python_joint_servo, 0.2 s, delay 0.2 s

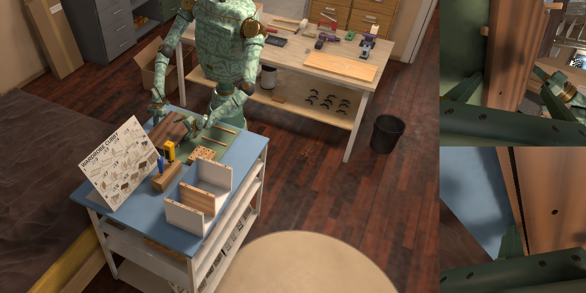R joints 48 9 -72 49 55 -60 48, 545 -89 26, 32 9 -94, -25 97 0, 0. L joints 44 27 -73 54 -65 45 -18, 501 95 69, 20 -79 -58, 12 -57 81, 110. Torso joints 451. Base. Camera 1626 1405 1562, -54 -48 -69, -67 75 0
right.servo_j([0.834, 0.149, -1.248, 0.849, 0.952, -1.043, 0.831])
right.gripper.move(0.000)
left.servo_j([0.770, 0.467, -1.278, 0.946, -1.131, 0.783, -0.317])
left.gripper.move(0.110)
torso.move(0.451)
base.move(0.000, 0.000, 0.000)

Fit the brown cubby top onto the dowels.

right.servo_j([0.835, 0.146, -1.247, 0.841, 0.953, -1.037, 0.825])
left.servo_j([0.787, 0.412, -1.290, 0.905, -1.141, 0.764, -0.291])
base.move(0.000, 0.000, 0.001)
